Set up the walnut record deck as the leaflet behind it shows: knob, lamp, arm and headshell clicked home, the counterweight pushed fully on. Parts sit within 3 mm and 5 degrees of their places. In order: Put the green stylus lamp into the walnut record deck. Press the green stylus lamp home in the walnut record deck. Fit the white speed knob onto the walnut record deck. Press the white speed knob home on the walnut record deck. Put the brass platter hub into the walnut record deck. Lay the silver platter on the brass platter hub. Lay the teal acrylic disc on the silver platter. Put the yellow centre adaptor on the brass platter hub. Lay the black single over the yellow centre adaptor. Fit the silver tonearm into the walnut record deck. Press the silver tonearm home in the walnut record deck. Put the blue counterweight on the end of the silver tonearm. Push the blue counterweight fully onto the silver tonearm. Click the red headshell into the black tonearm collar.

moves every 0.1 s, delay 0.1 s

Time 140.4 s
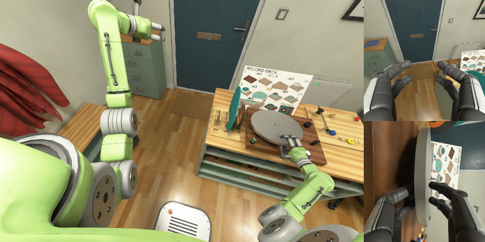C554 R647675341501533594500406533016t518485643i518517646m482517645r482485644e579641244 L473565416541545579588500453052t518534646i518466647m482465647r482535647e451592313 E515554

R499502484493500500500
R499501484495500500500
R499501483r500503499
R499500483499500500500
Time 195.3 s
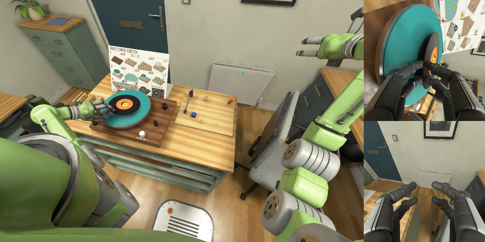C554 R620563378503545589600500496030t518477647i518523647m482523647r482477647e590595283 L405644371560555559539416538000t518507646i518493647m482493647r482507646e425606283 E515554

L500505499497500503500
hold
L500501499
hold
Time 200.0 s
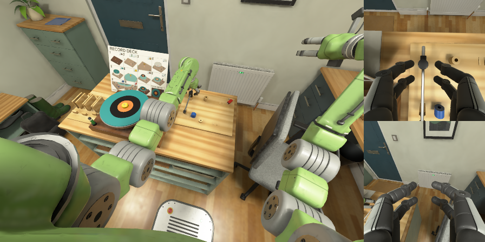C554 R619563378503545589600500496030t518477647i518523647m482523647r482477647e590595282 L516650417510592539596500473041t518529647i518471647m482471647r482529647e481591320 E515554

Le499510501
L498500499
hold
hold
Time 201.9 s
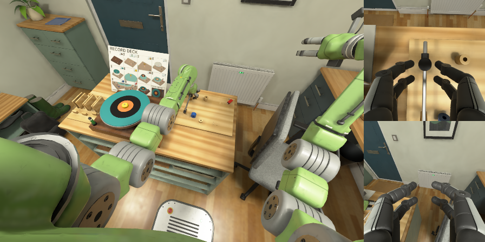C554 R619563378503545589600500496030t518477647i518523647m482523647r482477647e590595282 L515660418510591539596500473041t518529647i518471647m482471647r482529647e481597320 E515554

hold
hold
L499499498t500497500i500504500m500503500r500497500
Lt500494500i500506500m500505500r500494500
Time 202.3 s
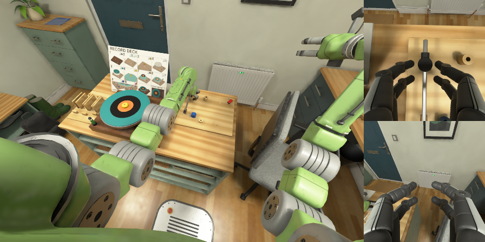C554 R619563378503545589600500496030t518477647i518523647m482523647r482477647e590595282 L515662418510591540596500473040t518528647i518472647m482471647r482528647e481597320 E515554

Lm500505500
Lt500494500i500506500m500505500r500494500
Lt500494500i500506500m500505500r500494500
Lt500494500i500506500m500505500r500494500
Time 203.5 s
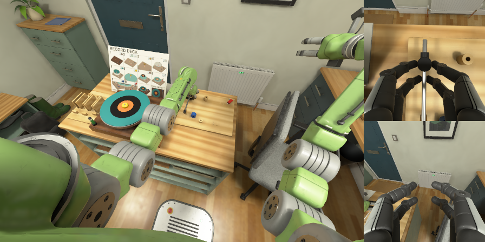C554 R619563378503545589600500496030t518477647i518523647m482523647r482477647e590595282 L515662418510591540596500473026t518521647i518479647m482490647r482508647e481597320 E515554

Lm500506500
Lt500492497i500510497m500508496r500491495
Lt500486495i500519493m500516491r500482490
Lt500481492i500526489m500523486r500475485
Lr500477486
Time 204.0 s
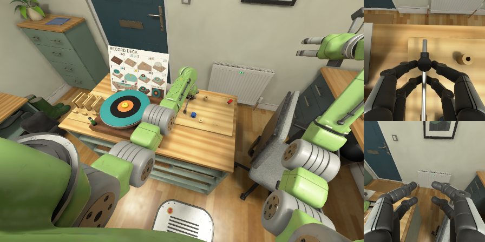C554 R619563378503545589600500496030t518477647i518523647m482523647r482477647e590595282 L515662418510591539596500473022t518519646i518481646m482494646r482504646e481597320 E515554

hold
Lt500482493
Lt500485494i500522491m500519489r500481489
Lt500490497i500514495m500512494r500488494
Lt500492497i500512496m500509495r500490495
hold
Lt500491497
L499498498
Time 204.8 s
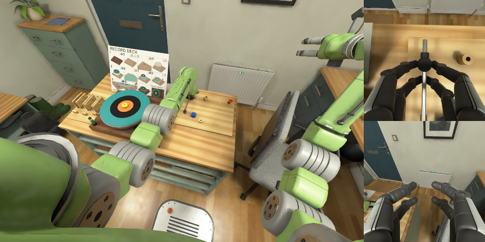C554 R619563378503545589600500496030t518477647i518523647m482523647r482477647e590595282 L515662418510591539596500473023t518520647i518481646m482493646r482504646e481597320 E515554

hold
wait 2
L499484499
L496470497
L485464489t500490497i500513496m500512495r500489495e491502490
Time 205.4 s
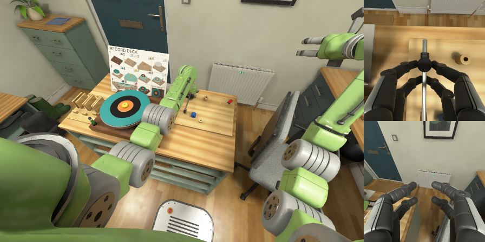C554 R619563378503545589600500496030t518477647i518523647m482523647r482477647e590595282 L515656417510591540596500473023t518520647i518481647m482493646r482504646e481596319 E515554

L472468478t500488496i500515494m500514494r500486493
L459473468t500486495i500518493m500516492r500484492
L450478462t500485494i500521492m500519491r500481490
L447481460t500483493i500523490m500521489r500479488
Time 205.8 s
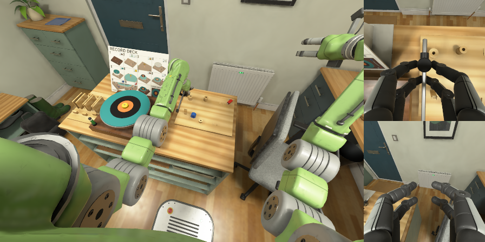C554 R619564378503545589600500497030t518477647i518523647m482523647r482477647e590595282 L499644406511591540596500473022t518519647i518480647m482493646r482504646e472603307 E515554

L447482460t500482493i500525489m500523488r500477487
L450483463
L455485466m500521488
L467494475
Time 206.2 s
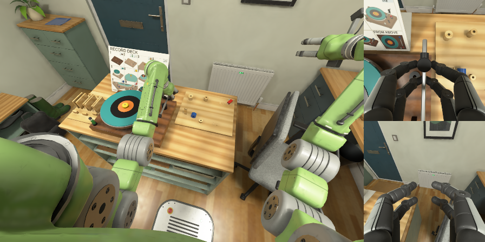C554 R619563378503545589600500497030t518477647i518523647m482523647r482477647e590595283 L479637390511591541596500473022t518518647i518481646m482496645r482503646e462607293 E515554

L480504485
L490511493
L497513497
L499509498
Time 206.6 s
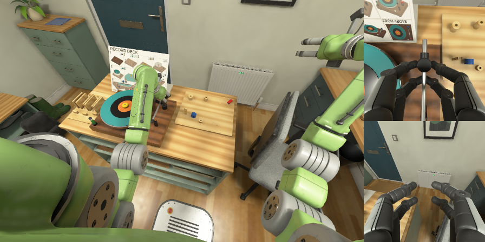C554 R619564378503545589600500497030t518477647i518523647m482523647r482477647e590595283 L473641387511591540596500473022t518518647i518481646m482494645r482504646e460609289 E515554

hold
hold
hold
hold
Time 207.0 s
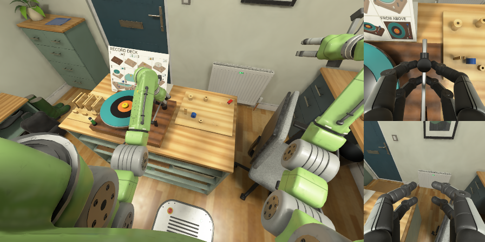C554 R619563378503545589600500496030t518477647i518523647m482523647r482477647e590595283 L473642386511591540596500473022t518518647i518481646m482494645r482504646e460610288 E515554

hold
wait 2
L500500499
hold
hold
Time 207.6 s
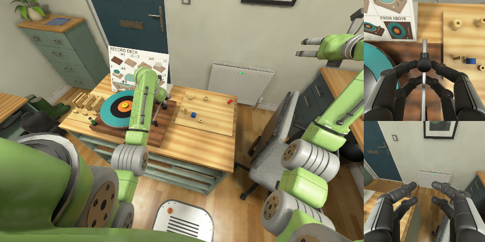C554 R619564378503545589600500496030t518477647i518523647m482523647r482477647e590595282 L473642386511591539596500473022t518518647i518481646m482494645r482504646e460610288 E515554

L500499499
hold
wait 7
L500500500495500502500
L501501500492500504500
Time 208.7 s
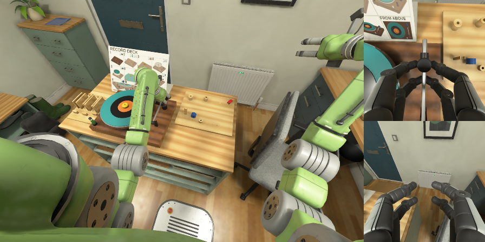C554 R619563378503545589600500496030t518477647i518523647m482523647r482477647e590595283 L473643387509592537596501473022t518518647i518481646m482494645r482504646e460609290 E515554

L501502500494500503500
L500504499
L499506499
L499510498
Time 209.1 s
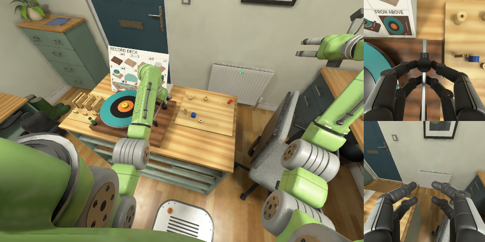C554 R619564378503545589600500496030t518477647i518523647m482523647r482477647e590595282 L474645386507595532596502473022t518518647i518481646m482494645r482504646e461607292 E515554

L499512498
L499512499
hold
Re500500500 L499502499e501505502
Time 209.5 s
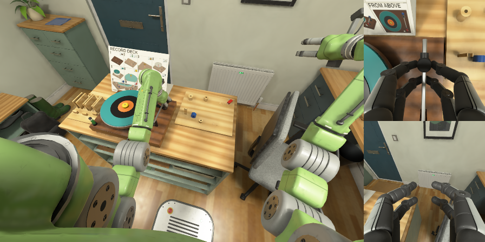C554 R619564378503545589600500496030t518477647i518523647m482523647r482477647e590595283 L474649387507594532596502473022t518518647i518481646m482494645r482504646e461609292 E515554

hold
hold
hold
hold
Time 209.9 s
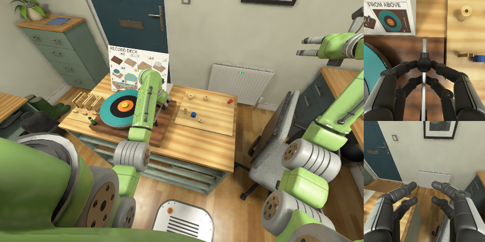C554 R619563378503545589600500496030t518477647i518523647m482523647r482477647e590595283 L474649387507594532596502473022t519518647i518481646m482494645r482504646e461610292 E515554

Lt500487495i500520492m500517491r500482490
Lt500495498i500507498m500506497r500494497
Lt500501500i500499500m500499500r500501500
Lt500501500i500499500m500499500r500501500
Lt500502500i500498500m500499500r500501500
Lt500502500i500498500m500498500r500502500
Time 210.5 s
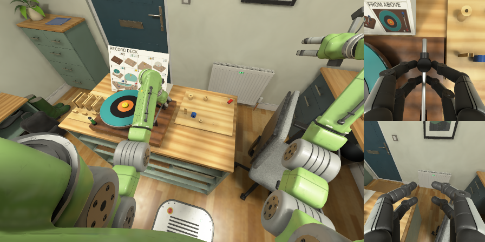C554 R619563378503545589600500496030t518477647i518523647m482523647r482477647e590595283 L474649386507595532596502473027t519521647i518478647m482492646r482507647e461610292 E515554

Lt500505500i500495500m500493500r500506500
Lt500510500i500491500m500483501r500517500
L500499499t500507500i500493500m500484501r500519500
Lt500502500i500497500
Lt500498500i500501500m500494500
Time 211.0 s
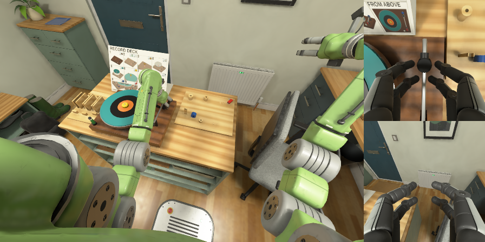C554 R619563378503545589600500496030t518477647i518523647m482523647r482477647e590595282 L474649386507595532596502473043t519530647i518470647m482477647r482522647e461610292 E515554

Li500503500
hold
hold
L499488499
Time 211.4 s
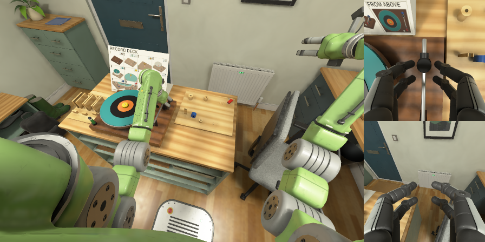C554 R619563378503545589600500496030t518477647i518523647m482523647r482477647e590595282 L474649386507595532596502473038t519527647i518473647m482473647r482527647e461610292 E515554

L499477500
L501474504
L502479509
L504486516
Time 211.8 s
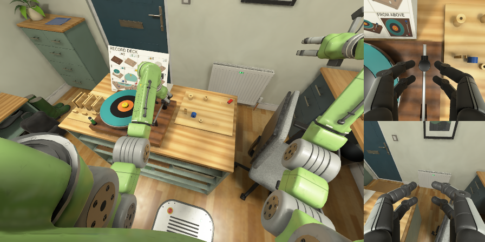C554 R619563378503545589600500496030t518477647i518523647m482523647r482477647e590595283 L474640389507594532596502473038t519527647i518473647m482473647r482527647e461605296 E515554

L505493520
L504497514
hold
hold
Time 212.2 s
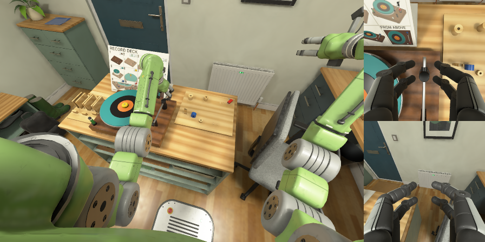C554 R619563378503545589600500496030t518477647i518523647m482523647r482477647e590595282 L476638394507595531596502473038t519527647i518473647m482473647r482527647e462602301 E515554

Lt500497500i500503500m500503500r500497500
Lt500494500i500505500m500505500r500494500
Li500505500m500505500
Lt500494500i500505500m500505500r500494500
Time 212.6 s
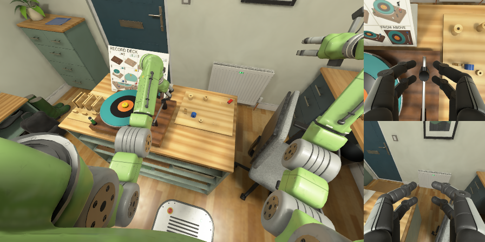C554 R619563378503545589600500496030t518477647i518523647m482523647r482477647e590595283 L476638395507594532596502473028t519522647i518478647m482477647r482522647e462602301 E515554

Lt500494500i500505500m500506500r500494500
Lt500494500i500505500m500506500r500494500
Lt500494500i500505500m500506500r500494500
Lt500495500i500505500m500506500r500494500
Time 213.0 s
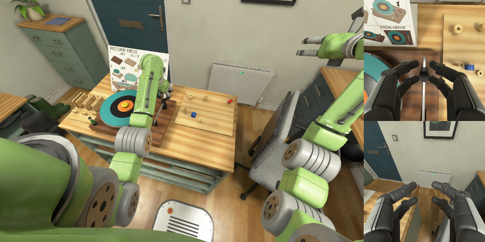C554 R619563378503545589600500496030t518477647i518523647m482523647r482477647e590595282 L476638394507595532596502473017t519515647i518483647m482483647r482516647e462602301 E515554

Lt500495500i500505500m500506500r500494500
Lt500495500i500506500m500506500r500494500
Lt500495500i500506500m500506500r500494500
Lt500495500i500506500m500506500r500494500
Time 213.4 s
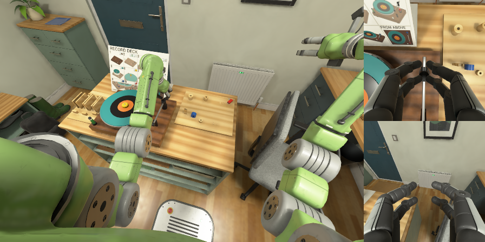C554 R619563378503545589600500496030t518477647i518523647m482523647r482477647e590595282 L476638394507595532596502473004t519509647i518489647m482490647r482509647e462602301 E515554

L499500499t500495500i500506500m500506500r500495500
L499503499t500499499i500502499m500502499r500498499
L499506499t500487493i500519490m500520489r500480489
L500508499t500471481i500540471m500541470r500459469
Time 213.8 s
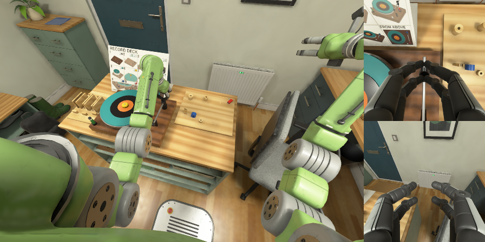C554 R619563378503545589600500496030t518477647i518523647m482523647r482477647e590595282 L476639395507595532596502473000t519505646i518493646m482494646r482506647e462602301 E515554

L499509499t500466475i500546461m500546460r500453459
L499512498t500472482i500539471m500539470r500461470
L499516498t500479486i500531479m500531478r500469478
L499521499t500486491i500522487m500522486r500477486
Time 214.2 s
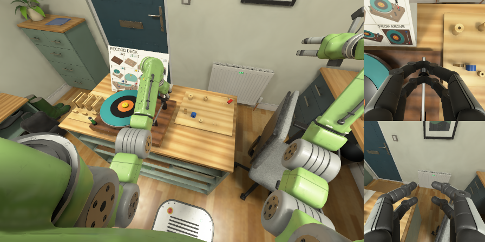C554 R619563379503545589600500496030t518477647i518523647m482523647r482477647e590595284 L476640396507594533596502473000t519503645i518494646m482495645r482504645e462603302 E515554

L498524499t500493495i500513493m500513493r500487493
L498524498t500500499i500502499m500503500r500497500
Lt500500499i500501499m500502500r500499500
L497523498t500500499i500501499m500501501
